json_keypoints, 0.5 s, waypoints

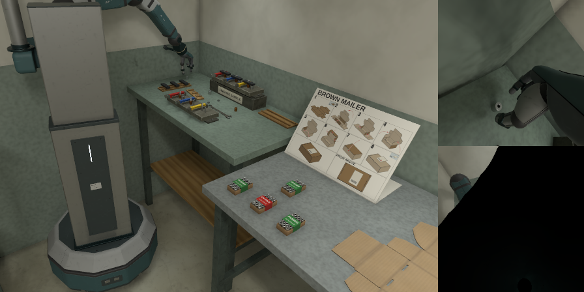R 419 -623 904, -1 -1 -100, 50 -87 0, 32, tips 15 15 124, 15 79 126, 6 44 74. Base. Camera -1495 8 1536, 79 -36 -50, -39 -92 4
{"arm": {"points": [420.3, -621.5, 1024.1, 406.1, -600.1, 904.0, 432.0, -645.1, 904.2], "thumb": [15.2, 14.7, 124.1], "index": [14.9, 79.3, 125.6], "middle": [6.5, 43.9, 73.8]}, "base": [0.0, 0.0, 0.000]}

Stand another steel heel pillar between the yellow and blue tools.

{"arm": {"points": [420.3, -620.9, 998.4, 409.1, -604.8, 878.3, 428.9, -639.4, 878.5], "thumb": [15.2, 23.7, 124.2], "index": [14.9, 67.5, 124.8], "middle": [6.5, 44.0, 73.4]}}
